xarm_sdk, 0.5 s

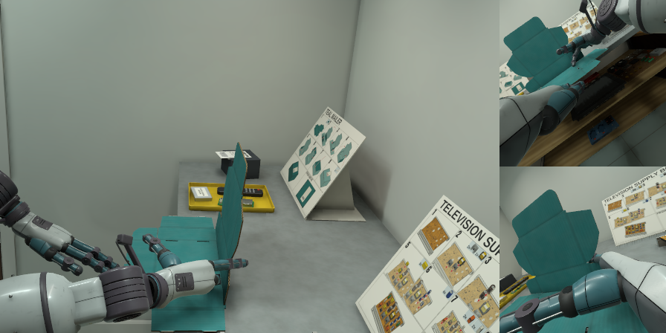R 651 -111 847, 22 83 -51, 97 -16 15, 119, tips 110 -32 111, 37 167 131, 7 63 150. L 355 13 780, 13 -3 -99, -97 22 -13, 35, tips 72 -128 92, 38 -177 119, 7 -189 126. Base. Camera 461 -1100 1439, 27 91 -31, 96 -26 8
right.set_servo_cartesian([650.9, -110.9, 846.9, 163.5, -57.6, 94.6])
right.set_gripper_position(850)
right.move_thumb(110.1, -32.2, 111.1)
right.move_index(36.7, 166.8, 131.1)
right.move_middle(7.4, 63.0, 150.0)
left.set_servo_cartesian([354.9, 12.7, 779.7, -172.3, -0.2, -103.1])
left.set_gripper_position(249)
left.move_thumb(72.1, -128.0, 91.6)
left.move_index(37.5, -177.3, 119.2)
left.move_middle(6.6, -189.2, 125.8)
base.move(0.0, 0.0, 0.0)

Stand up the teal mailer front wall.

right.set_servo_cartesian([651.3, -110.3, 827.7, 167.0, -57.5, 92.1])
right.set_gripper_position(848)
right.move_thumb(110.1, -32.3, 111.1)
right.move_index(34.3, 162.4, 134.3)
right.move_middle(2.4, 71.9, 156.0)
left.set_servo_cartesian([390.8, 7.3, 751.8, -173.0, -0.1, -103.1])
left.set_gripper_position(247)
left.move_thumb(72.8, -128.1, 91.6)
left.move_index(37.4, -176.8, 119.7)
left.move_middle(6.6, -189.3, 125.7)
base.move(0.1, 0.2, 0.0)
